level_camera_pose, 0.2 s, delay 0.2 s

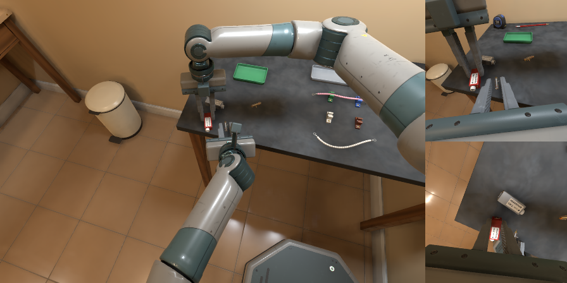R -54 631 440, 1 99 -17, 100 0 6, 24. L 8 630 391, -6 56 83, 100 0 7, 22. Camera 652, -5 88 47, 100 6 0
R487658360501599483600500506024 L502657348494556583600500507022

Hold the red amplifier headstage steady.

R487658360501599483600500506000 L502659348495556583600500506021
